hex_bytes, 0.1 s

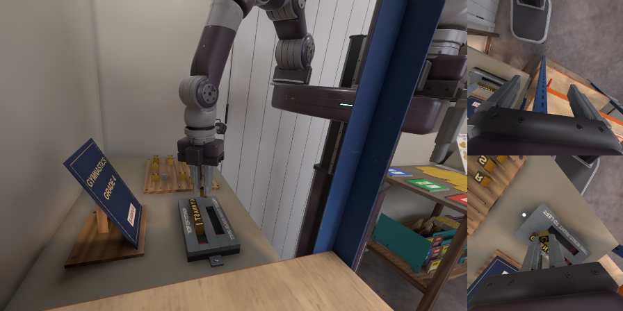R -50 238 462, 9 99 5, 96 -7 -28, 17. L 261 55 321, 0 100 0, 60 0 -80, 94. Base. Camera 1166, 3 30 95, 99 -11 0

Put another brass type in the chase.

6D884B7FA7EE80D642E4A800800800800800800000800800800
